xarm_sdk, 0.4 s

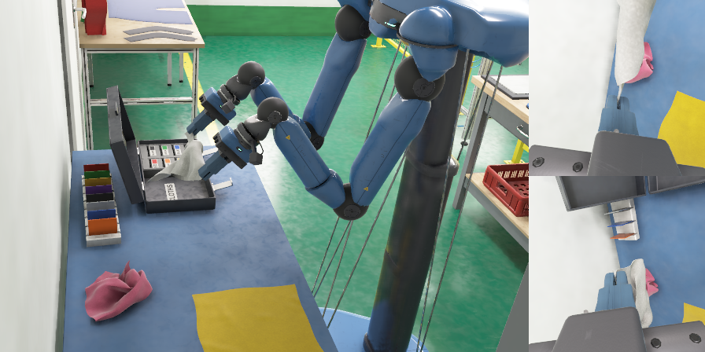R 571 -109 332, 70 0 -71, -71 0 -70, 2. L 572 133 333, 71 0 -71, -71 0 -71, 2. Base. Camera 790 1448 1102, -23 -83 -50, -97 23 8
right.set_servo_cartesian([571.3, -108.6, 332.1, -135.6, 0.1, -89.9])
right.set_gripper_position(19)
left.set_servo_cartesian([572.1, 132.9, 333.2, -135.0, -0.3, -89.9])
left.set_gripper_position(18)
base.move(0.0, 0.0, 0.0)

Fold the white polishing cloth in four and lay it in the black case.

right.set_servo_cartesian([622.2, -108.7, 284.3, -135.2, 0.0, -90.0])
right.set_gripper_position(29)
left.set_servo_cartesian([622.1, 133.0, 286.2, -134.8, -0.2, -89.8])
left.set_gripper_position(28)
base.move(-3.8, 0.1, 0.0)
